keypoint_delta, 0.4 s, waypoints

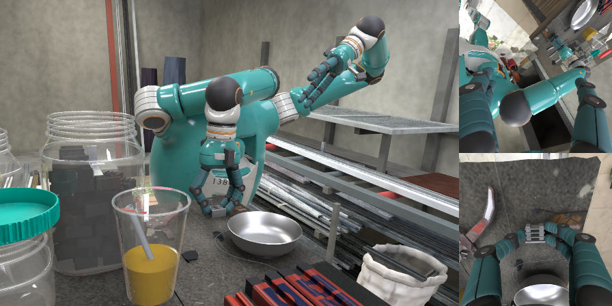R -10 280 695, -1 100 0, 86 0 51, 29, tips 0 -24 145, 12 22 146, -12 22 146. L 205 33 905, -67 69 -27, -12 -46 -88, 126, tips 0 75 145, 12 -74 147, -12 -74 147. Camera 300, 1 23 97, 100 -6 0

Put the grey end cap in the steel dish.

R502471498512500509486500493t500511497i500491498m500493498
